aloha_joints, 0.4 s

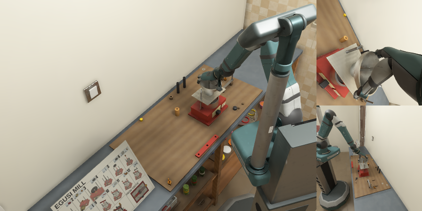R joints -17 24 128 -14 -33, 538 142 220, 24 -27 -93, 74 68 -1, 96, tips 14 -19 119, 23 114 120, 4 104 125. Torso joints 739. Base. Camera -659 627 1378, 70 -11 -71, -23 -97 -8
[-0.301, 0.420, 2.236, -0.238, -0.568, 1.00, 0.014, -0.019, 0.119, 0.023, 0.114, 0.120, 0.004, 0.104, 0.125, 0.739, 0.000, 0.000, 0.000]

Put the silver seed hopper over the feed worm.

[-0.302, 0.416, 2.229, -0.223, -0.567, 1.00, 0.012, -0.011, 0.121, 0.022, 0.108, 0.122, 0.005, 0.097, 0.126, 0.739, 0.000, 0.000, 0.000]
